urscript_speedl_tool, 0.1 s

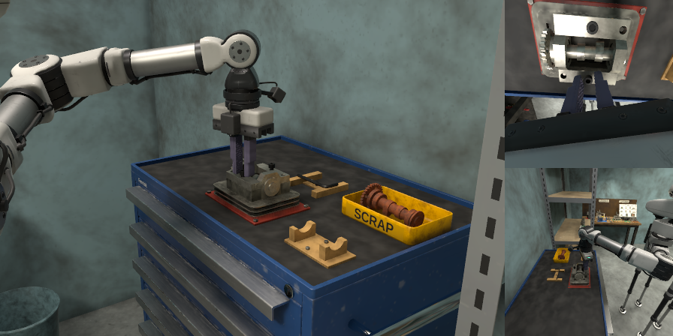R -19 316 926, 0 100 0, 78 0 -63, 18. Base. Camera 1357, 0 32 95, 100 1 0

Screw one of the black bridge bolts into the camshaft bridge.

speedl(in_tool([-0.004, -0.002, 0.002, -0.02, -0.02, -2.27]), a=5)
rq_move(212)
set_base([0.000, 0.000, 0.00])
